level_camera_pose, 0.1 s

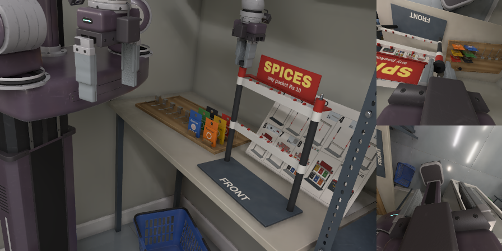R -113 182 541, 1 100 0, -47 1 -88, 94. L 198 234 1042, 0 100 0, -58 0 82, 28. Base. Camera 601, 4 41 91, 99 -10 0
R472546385501600500453501412094 L550558510500600500442500582028 B500500500

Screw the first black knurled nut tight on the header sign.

L550558511500600500442500582040
